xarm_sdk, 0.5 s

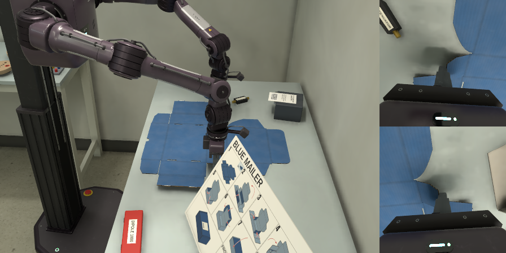R 616 -202 845, 0 -1 -100, 8 -100 1, 0. L 582 184 844, 0 1 -100, 9 -100 -1, 0. Base. Camera 699 -1261 1702, -13 82 -55, 99 16 0
right.set_servo_cartesian([616.0, -202.2, 845.3, 179.4, -0.1, 4.6])
right.set_gripper_position(0)
left.set_servo_cartesian([581.6, 184.1, 844.2, -179.5, -0.1, 5.2])
left.set_gripper_position(0)
base.move(0.0, 0.0, 0.0)

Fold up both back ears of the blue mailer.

right.set_servo_cartesian([609.4, -127.2, 858.8, 180.0, 0.1, 4.8])
right.set_gripper_position(3)
left.set_servo_cartesian([589.2, 106.9, 858.5, -180.2, 0.0, 5.2])
base.move(0.0, -0.1, 0.0)
